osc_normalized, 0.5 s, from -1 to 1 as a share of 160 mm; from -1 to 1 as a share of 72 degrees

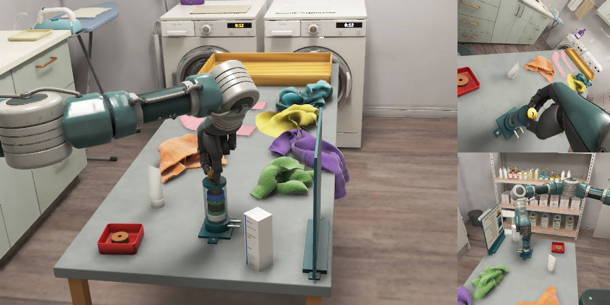R 609 -102 132, 0 -1 -100, -29 96 -1, 18, tips 15 32 123, 23 64 125, 6 65 125, -10 40 63, -21 39 57. Base. Camera 654 -1122 629, -1 91 -41, 100 -1 -5

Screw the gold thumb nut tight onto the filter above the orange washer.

[0.000, 0.003, 0.004, 0.000, -0.001, -0.710, 0.94, 0.000, 0.000, 0.000, 0.000, 0.000, 0.000, 0.001, -0.008, -0.006, 0.001, 0.002, -0.031, -0.001, 0.006, -0.027, 0.000, 0.000, 0.000]
